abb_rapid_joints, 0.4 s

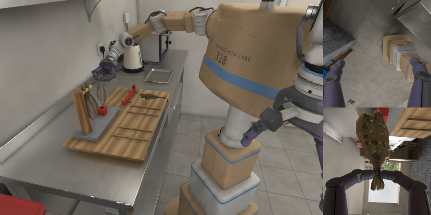R joints 72 78 -98 75 -8 49 -26, 476 -439 1130, 58 71 -41, -78 62 -2, 9, tips 0 -13 129, 0 13 130. L joints -25 137 43 117 -74 40 -119, 321 345 1268, 0 0 -100, 0 -100 0, 126, tips 0 75 146, 0 -74 147. Torso joints 671. Base. Camera 601 453 1531, -38 -75 -54, -89 45 1
T_ROB_R: MoveAbsJ [72.1,78.0,-98.5,74.7,-7.8,48.6,-26.2], vmax, fine, tool0;
T_ROB_R: g_MoveTo 9.2;
T_ROB_R: Set_thumb [0.0,-12.5,128.7];
T_ROB_R: Set_index [0.0,13.2,130.1];
T_ROB_L: MoveAbsJ [-24.9,137.4,42.5,117.1,-73.8,39.9,-119.3], vmax, fine, tool0;
T_ROB_L: g_MoveTo 126.1;
T_ROB_L: Set_thumb [0.0,74.5,146.0];
T_ROB_L: Set_index [0.0,-74.0,146.6];
Set_torso [671.3];
Set_base [0.0,0.0,0.0];

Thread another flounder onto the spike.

T_ROB_R: MoveAbsJ [40.0,65.4,-75.8,60.6,34.1,58.6,-4.2], vmax, fine, tool0;
T_ROB_R: g_MoveTo 0.0;
T_ROB_R: Set_thumb [0.0,-9.5,127.5];
T_ROB_R: Set_index [0.0,5.2,126.1];
T_ROB_L: MoveAbsJ [-24.8,137.4,42.6,117.3,-73.9,39.9,-119.1], vmax, fine, tool0;
